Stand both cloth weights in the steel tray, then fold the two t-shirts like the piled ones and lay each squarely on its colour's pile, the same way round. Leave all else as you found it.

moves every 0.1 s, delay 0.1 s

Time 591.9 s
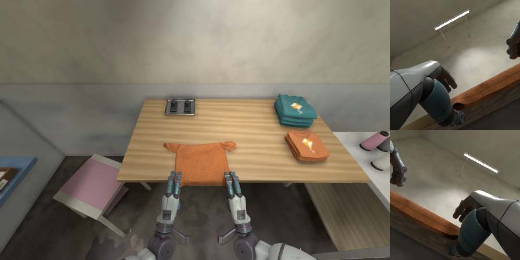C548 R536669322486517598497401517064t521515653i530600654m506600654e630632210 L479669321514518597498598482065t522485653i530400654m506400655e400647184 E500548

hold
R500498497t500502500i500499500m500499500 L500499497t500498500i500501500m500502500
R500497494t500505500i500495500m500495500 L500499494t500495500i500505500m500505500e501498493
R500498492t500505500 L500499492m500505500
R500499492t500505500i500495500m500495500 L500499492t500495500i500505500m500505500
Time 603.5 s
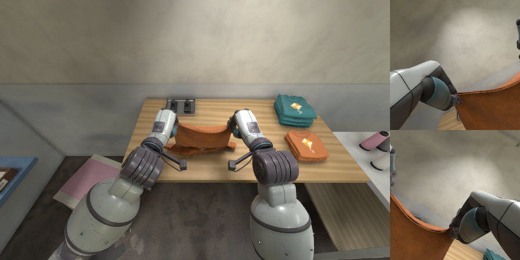C548 R536608355486573566497433574000t520546654i529563655m507560655e563660211 L479608355514574566498567426000t525447654i525431656m506440654e397648232 E500548

R501479526495500500500e543489561 L500479526495500500500
R502480527495500500500e539485557 L501479526496500500500
R501480527496500500500e520485552 L501480527496500500500
R500480527496500500500 L499481527496500500500
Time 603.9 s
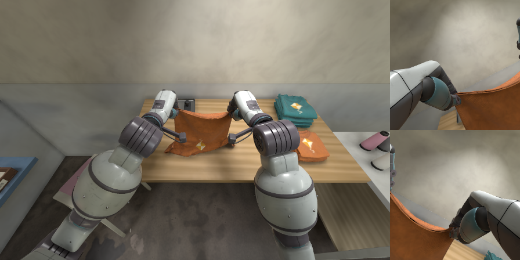C548 R536599368486579560497439579000t520546654i529563655m507560655e578655243 L479598368514579559498560420000t525447654i525431656m506441654e400643257 E500548

R499481527496500500500 L499482528496500500500
R500481528496500500500 L499482528496500500500
R501483528496500500500 L501483528496500500500
R501483528496500500500 L501483528497500500500
